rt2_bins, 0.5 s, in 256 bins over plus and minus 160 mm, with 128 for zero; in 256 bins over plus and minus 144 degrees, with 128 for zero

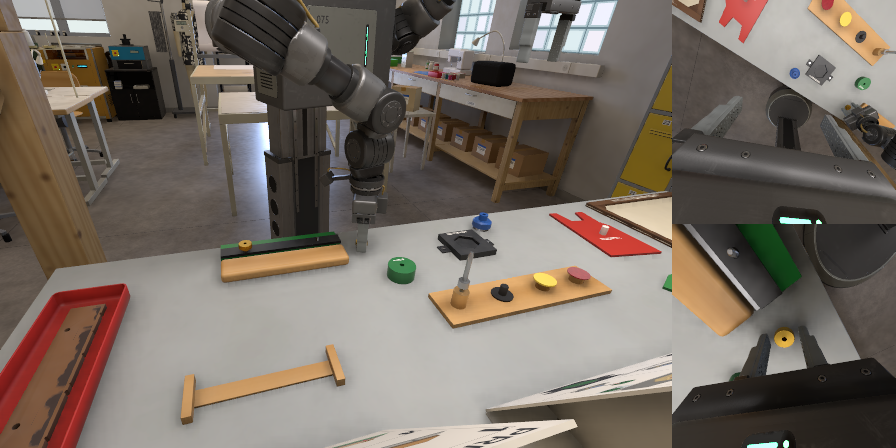R 448 -163 17, 0 0 -100, -74 67 0, 40. L 546 185 385, 0 0 -100, 0 -100 0, 110. Camera 930 -590 414, -70 52 -49, 58 81 3

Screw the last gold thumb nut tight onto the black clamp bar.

0 127 128 128 128 128 128 254 128 128 128 128 128 128 0
